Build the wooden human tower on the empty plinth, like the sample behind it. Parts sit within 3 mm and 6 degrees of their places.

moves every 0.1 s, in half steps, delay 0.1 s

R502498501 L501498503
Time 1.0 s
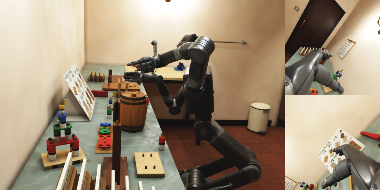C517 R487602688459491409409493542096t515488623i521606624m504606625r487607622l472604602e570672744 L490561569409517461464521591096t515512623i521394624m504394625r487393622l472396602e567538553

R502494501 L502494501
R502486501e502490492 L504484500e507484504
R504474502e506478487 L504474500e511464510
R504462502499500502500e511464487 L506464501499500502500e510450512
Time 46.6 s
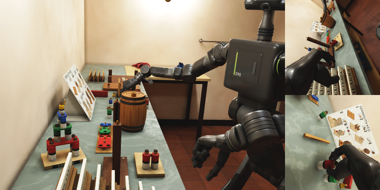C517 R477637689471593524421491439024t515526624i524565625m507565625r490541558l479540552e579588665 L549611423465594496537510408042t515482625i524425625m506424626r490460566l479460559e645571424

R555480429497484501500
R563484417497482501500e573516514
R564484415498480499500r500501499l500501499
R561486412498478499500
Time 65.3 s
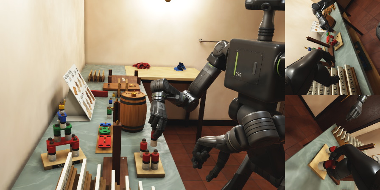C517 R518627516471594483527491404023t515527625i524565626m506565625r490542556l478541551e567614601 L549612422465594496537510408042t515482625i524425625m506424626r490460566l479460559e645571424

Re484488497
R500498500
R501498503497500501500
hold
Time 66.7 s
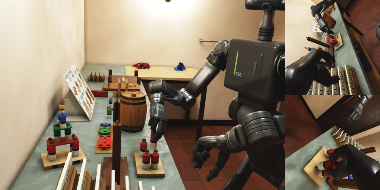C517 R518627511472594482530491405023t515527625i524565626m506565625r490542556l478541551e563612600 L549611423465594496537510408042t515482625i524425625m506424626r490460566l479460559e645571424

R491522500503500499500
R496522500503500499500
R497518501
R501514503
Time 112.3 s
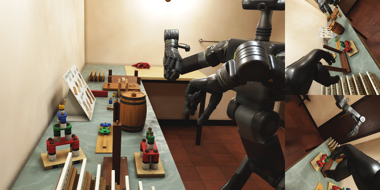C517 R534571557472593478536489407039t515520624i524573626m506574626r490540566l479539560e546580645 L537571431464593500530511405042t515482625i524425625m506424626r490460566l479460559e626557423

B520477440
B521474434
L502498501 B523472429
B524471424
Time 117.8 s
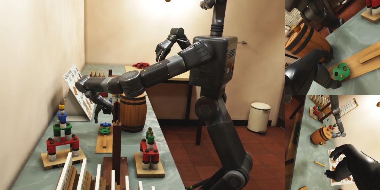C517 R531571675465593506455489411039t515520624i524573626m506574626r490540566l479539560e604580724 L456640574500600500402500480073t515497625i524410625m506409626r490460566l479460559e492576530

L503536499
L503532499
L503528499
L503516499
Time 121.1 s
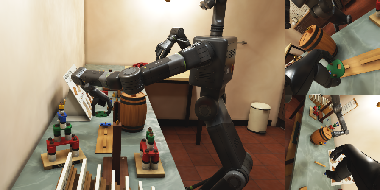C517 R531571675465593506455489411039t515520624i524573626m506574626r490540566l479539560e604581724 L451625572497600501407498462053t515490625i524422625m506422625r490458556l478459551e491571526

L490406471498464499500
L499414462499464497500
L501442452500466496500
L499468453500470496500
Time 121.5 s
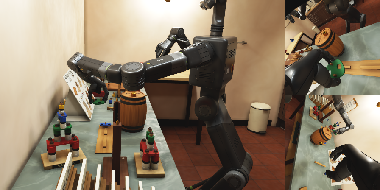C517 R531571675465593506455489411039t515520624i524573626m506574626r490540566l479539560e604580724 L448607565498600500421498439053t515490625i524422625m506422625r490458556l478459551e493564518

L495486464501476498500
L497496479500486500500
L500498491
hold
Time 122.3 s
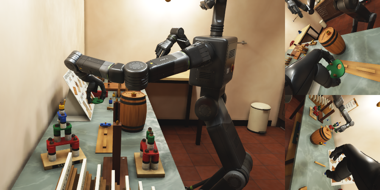C517 R531571675465593506455489411039t515520624i524573626m506574626r490540566l479539560e604580724 L447605558500600500431500428053t515490625i524422625m506422625r490458556l478459551e496562511

B502479526
B503467539
B504457551
B505450559
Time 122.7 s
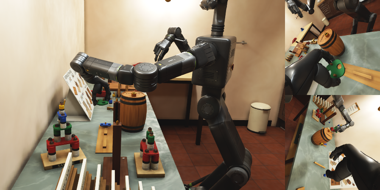C517 R528571678464593503463489408039t515520624i524573626m506574626r490540566l479539560e599581732 L456605554500600500437500422053t515490625i524422625m506422625r490458556l478459551e506562512

B507443567
B508439572
B508439573
B508439573
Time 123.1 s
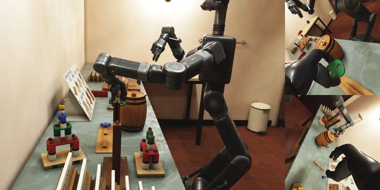C517 R523571688465593495483489402039t515520624i524573626m506574626r490540566l479539560e581581754 L478605552500600500455500411053t515490625i524422625m506422625r490458556l478459551e533562520

Lt500486498m499507499r500499500 B508441570
B506447564
B505453556
B504461547
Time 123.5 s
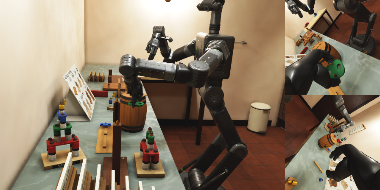C517 R514571696466593488504489401039t515520624i524573626m506574626r490540566l479539560e557580772 L498605553500600500474500403053t515490624i524422625m506422625r490458556l478459551e561562533

B503471536
B502482522
B501493508
hold
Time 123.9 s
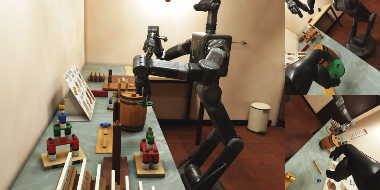C517 R510572699468593485513489402039t515520624i524573626m506574626r490540566l479539560e543580779 L507605555500600499483499401053t515490624i524422625m506422625r490458556l478459551e574562543

hold
hold
hold
hold
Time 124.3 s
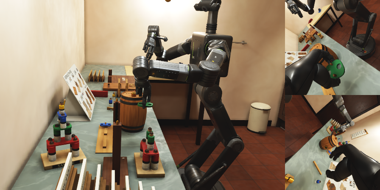C517 R510571697468593485513489401039t515520624i524573626m506574626r490540566l479539560e543580779 L507605553500600500483500401053t515490624i524422625m506422625r490458556l478459551e574562543

hold
hold
hold
L503498486500492500500
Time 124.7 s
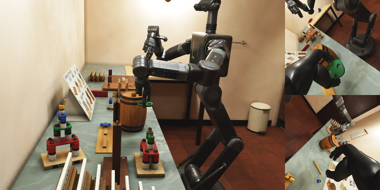C517 R510571698468593485513489401039t515520624i524573626m506574626r490540566l479539560e543580779 L507605554500600500483500401053t515490624i524422625m506422625r490458556l478459551e574562543

L502498470500482500500
L501498452500472500500
L500496440500466500500
L499496430500462500500
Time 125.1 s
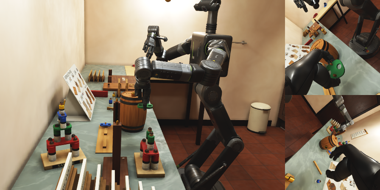C517 R510571698468593485513489401039t515520624i524573626m506574626r490540566l479539560e543580779 L507605546500600500499500400053t515490624i524422625m506422625r490458556l478459551e575562542

L497496429500462500500
L499498430498462499500
L497498434497462501500
L499498439499462502500
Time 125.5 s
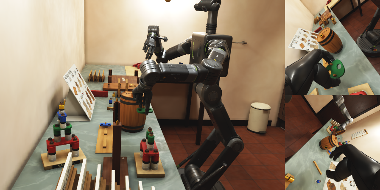C517 R510571698468593485513489401039t515520624i524573626m506574626r490540566l479539560e543580779 L506605530501600500527500404053t515490624i524422625m506422625r490458556l478459551e576560542

L500496446500464500500
L501498453498464499500
L502498459498462499500
L506498465500462500500
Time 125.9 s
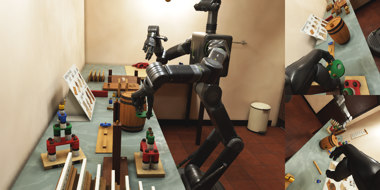C517 R510571698468593485513489401039t515520624i524573626m506574626r490540566l479539560e543580779 L506605519501600501553500415053t515490624i524422625m506422625r490458556l478459551e575559541

L506498470500462500500
L506498474500462500500
L507498477500462500500e540492486
L508500479500464500500
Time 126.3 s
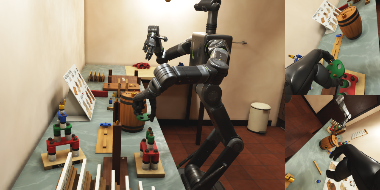C517 R510571698468593485513489401039t515520624i524573626m506574626r490540566l479539560e543581779 L506606512501600502575500434053t515490624i524422625m506422625r490458556l478459551e581559539

L510500480499464502500
L511498481499462502500
L511498481499462502500
L510498480498462499500
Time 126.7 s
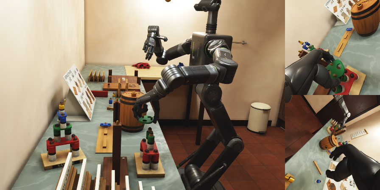C517 R510571698468593485513489401039t515520624i524573626m506574626r490540566l479539560e543581779 L508606507500600502591500458053t515490624i524422625m506422625r490458556l478459551e591557536

L510498480498462499500
L511498481499464502500
L511500483499464502500
L511500483497464501500
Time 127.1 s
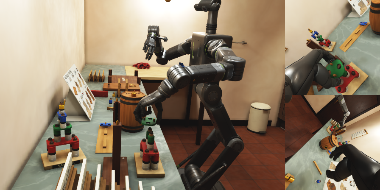C517 R510571698468593485513489401039t515520624i524573626m506574626r490540566l479539560e543581779 L510607502500600501599500484053t515490624i524422625m506422625r490458556l478459551e599554535

L510498485497466501500
L508498488500472500500
L504498491500480500500
L502498496
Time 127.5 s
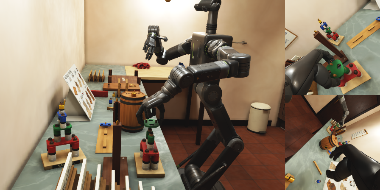C517 R510571698468593485513489401039t515520624i524573626m506574626r490540566l479539560e543581779 L512607499500600501600500508053t515490624i524422625m506422625r490458556l478459551e604550534

hold
hold
L501504503
L499512502
L498516504
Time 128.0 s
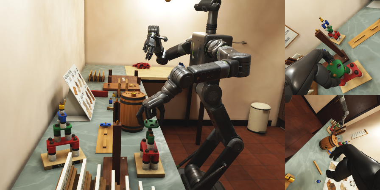C517 R510571698468593485513489401039t515520624i524573626m506574626r490540566l479539560e543581779 L512607498500600500600500510053t515490624i524422625m506422625r490458556l478459551e604550534

L498516504
L501516503
L501516503
L501516503
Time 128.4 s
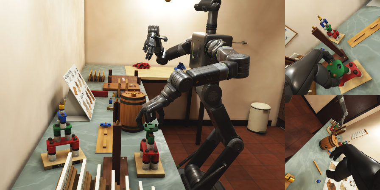C517 R510571698468593485513489401039t515520624i524573626m506574626r490540566l479539560e543581779 L512612498500600500600500510053t515490624i524422625m506422625r490458556l478459551e604551534

L501516503
L501514503
L499512502
hold
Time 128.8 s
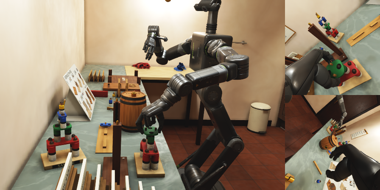C517 R510571698468593485513489401039t515520624i524573626m506574626r490540566l479539560e543581779 L512616499500600500600500510053t515490624i524422625m506422625r490458556l478459551e603552534

hold
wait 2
L502498501t500489499i500505499m500505499
Lt500496500i500502500m500502500
L501498503t500501500i500499500m500499500
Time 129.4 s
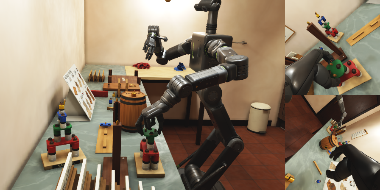C517 R510571698468593485513489401039t515520624i524573626m506574626r490540566l479539560e543581779 L512617498500600500600500510053t515490624i524422625m506421625r490458556l478459551e603553535

Lt500501500i500499500m500499500
Lt500501500i500498500m500498500
Lt500502500i500497500m500498500
Lt500505500i500493500m500493500r500501501l500501501
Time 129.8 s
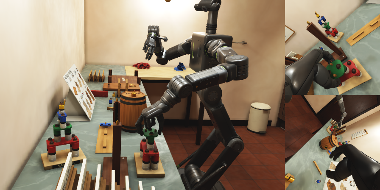C517 R510571698468593485513489401039t515520624i524573626m506574626r490540566l479539560e543581779 L512617498500600500600500510057t515492624i524420625m506420626r490458556l478459551e603553535

Lt500505500i500492500m500491500r500503503l501502503
Lt500502500r500502506l500502505
hold
Lr500500503l500500502
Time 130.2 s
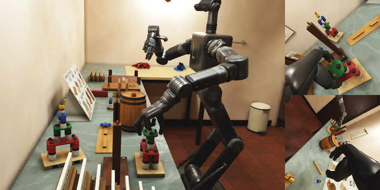C517 R510571698468593485513489401039t515520624i524573626m506574626r490540566l479539560e543581779 L512617498500600500600500510070t515496624i524412625m506411626r490460560l479461554e603553535

Lr500500502l501500502
Lr500500502
Lr500500502
Lr500500502l500500502
L501494503t501496500i500503500m500503499r500500502
L501480503t501494500i500505500m500508499
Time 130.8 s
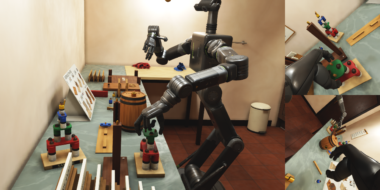C517 R510571698468593485513489401039t515520624i524573626m506574626r490540566l479539560e543581779 L512617498500600500600500510070t514496624i524411625m506410626r490460565l479461559e603553535

L498464504t500494500i500505500m500505500
L492458516498504499500t500494500i500505500m500505500
L485464535498510499500t500495500i500505500m500504500
L472472562498518499500i499502500m500502500
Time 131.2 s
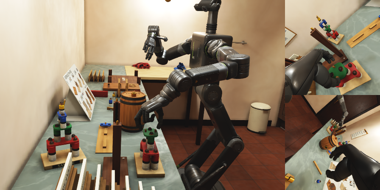C517 R510571698467593485513489401039t515520624i524573626m506574626r490540566l479539560e543581779 L511610501500600499600500508056t515488624i524418625m506418625r490460566l478461559e604551534

L460484585498524499500t500499500i500502500m500501500
L454490598497528501500t500497500i500502500m500502500
L452490597496528500500t500492500i500505500m500504500r500499498l501500498
L452492599496528500500t500498500i500501500m500501500r500499500l501500500e462516504
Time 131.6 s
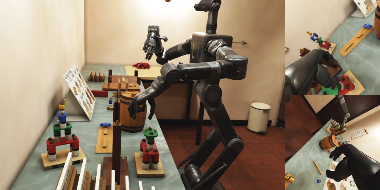C517 R510571698468593485513489401039t515520624i524573626m506574626r490540566l479539560e543581779 L502607518500600497599500489049t515485624i524421625m506420625r490460566l478461559e601552535

L450492598496528500500t500502500i500499500r500500501l500500501
L451494596496528500500t500504500
L449498595495528502500
L446498596495530502500
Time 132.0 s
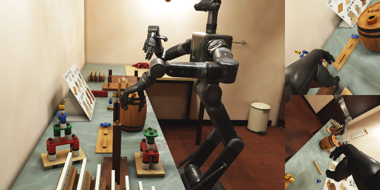C517 R510571698468593485513489401039t515520624i524573626m506574626r490540566l479539560e543580779 L491606539499600494595499469049t515485624i524421625m506421625r490460566l478461560e593557536

L446498596495530502500
L445500593494528504500
L444504591493528505500
L442506592493528505500
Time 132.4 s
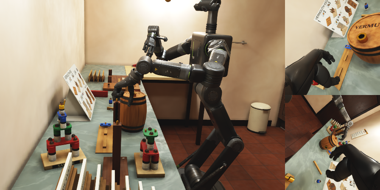C517 R510571698468593485513489401039t515520624i524573626m506574626r490540566l479539560e543580779 L479607559495599490586499449049t515485624i524421625m506421625r490460566l478461560e579563541

L442508592493528505500
L444510591492528507500
L446512592492528507500e436512544
L452514590492524507500e442510545
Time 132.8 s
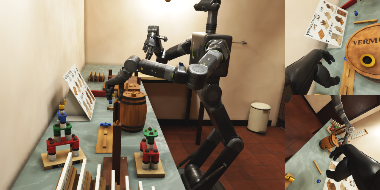C517 R510571698468593485513489401039t515520624i524573626m506574626r490540566l479539560e543580779 L466609578489598486573499432049t515485624i524421625m506421625r490460566l478461560e564569550

L454516593494524508500e445512549
L460520596496522509500
L466520597496520509500
L471524600496520509500
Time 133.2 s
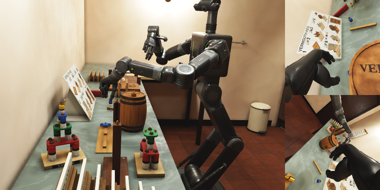C517 R510571698468593485513489401039t515520624i524573626m506574626r490540566l479539560e543580779 L456613599480597484560499420049t515485624i524421625m506421625r490460566l478461560e552571560

L478524600497518510500
L484524601500516509500
L488522601501514507500
L492522603499512506500
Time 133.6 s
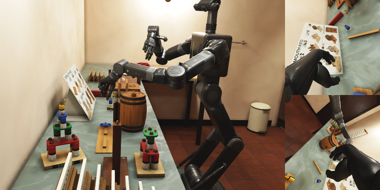C517 R510571698468593485513489401039t515520624i524573626m506574626r490540566l479539560e543580779 L450619621473595486549501413049t515485624i524421625m506421625r490460566l478461560e544575572

L495522602499512506500e474510554
L499522602502512505500
L501522603504510506500
L503522604502508505500
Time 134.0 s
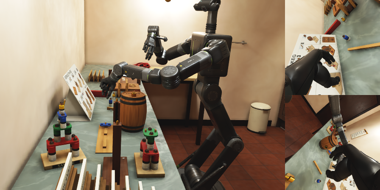C517 R510571698468593485513489401039t515520624i524573626m506574626r490540566l479539560e543580779 L449624643468594489541503409049t515485624i524421625m506421625r490460566l478461560e538578584

L505522603503510504500
L506522601503510504500
L509524600503508504500
L509522596503506504500
